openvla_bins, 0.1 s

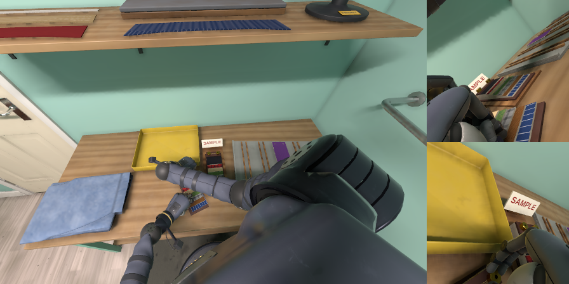R -131 148 836, 8 60 79, 51 -71 49, 9, tips 12 35 124, 24 57 124, 7 63 126, -10 43 56, -22 42 51. L -103 282 761, 29 19 94, -49 87 -3, 0, tips 21 -44 80, 17 -50 125, 6 -44 74, -10 -40 66, -22 -38 60. Base. Head -42 52. Camera 795, 0 -62 -79

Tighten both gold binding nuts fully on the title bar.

128 128 128 128 128 128 0 126 119 132 129 132 129 128 133 131 128 128 128 128 128 128 128 128 128 128 128 128 0 128 128 128 128 128 128 128 128 128 128 128 128 128 128 128 128 128 128 128 128
